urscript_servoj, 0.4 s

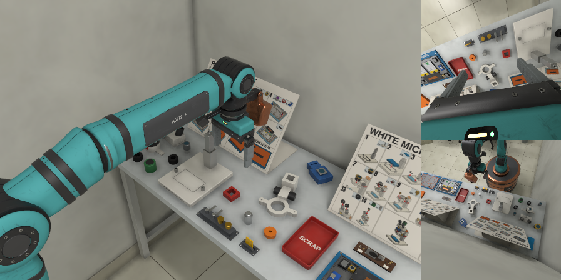R joints -5 3 87 0 89 5, 700 60 282, 0 0 -100, 0 100 0, 110. Base. Camera 177 -508 934, 49 61 -62, 77 -64 -3
servoj([-0.0955, 0.0447, 1.5271, -0.0022, 1.5537, 0.0954])
rq_move(0)
set_base([0.000, 0.000, 0.0000])

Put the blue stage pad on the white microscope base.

servoj([-0.1798, 0.0643, 1.5039, -0.0046, 1.5527, -0.0091])
